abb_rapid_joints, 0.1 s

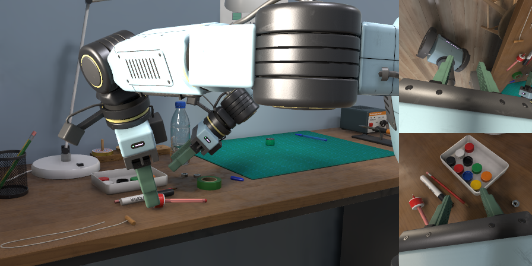R joints 89 44 -111 109 30 -54 -102, 557 -179 73, 73 10 -68, 21 -97 8, 57. L joints 97 54 -100 91 -66 80 -118, 466 265 147, -11 -33 -94, 49 -84 24, 48. Torso joints 190. Camera 209 965 382, 24 -95 -20, -97 -25 1
T_ROB_R: MoveAbsJ [88.8,44.2,-111.1,109.3,30.5,-53.6,-101.8], vmax, fine, tool0;
T_ROB_R: g_MoveTo 56.9;
T_ROB_L: MoveAbsJ [97.2,54.4,-99.6,90.9,-66.3,80.3,-117.9], vmax, fine, tool0;
T_ROB_L: g_MoveTo 47.7;
Set_torso [189.8];

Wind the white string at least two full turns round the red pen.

T_ROB_R: MoveAbsJ [89.7,37.7,-110.8,105.2,36.9,-50.7,-106.8], vmax, fine, tool0;
T_ROB_L: MoveAbsJ [96.9,54.9,-99.3,88.9,-65.8,80.6,-118.4], vmax, fine, tool0;
